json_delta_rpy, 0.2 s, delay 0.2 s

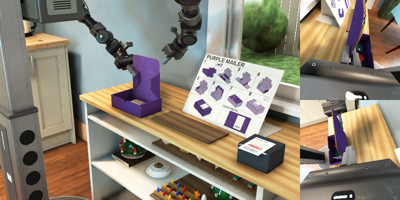R 550 -177 239, 0 72 -69, 100 0 -1, 0. L 508 -13 151, -1 -85 -53, -100 1 1, 7. Base. Camera -579 -1349 634, 62 71 -34, 75 -66 -1

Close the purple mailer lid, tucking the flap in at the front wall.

{"right": {"position": {"x": -7.3, "y": 43.8, "z": 1.9}, "rotation": {"roll": -1.4, "pitch": 0.3, "yaw": 0.0}}, "left": {"grip": 0.05}}
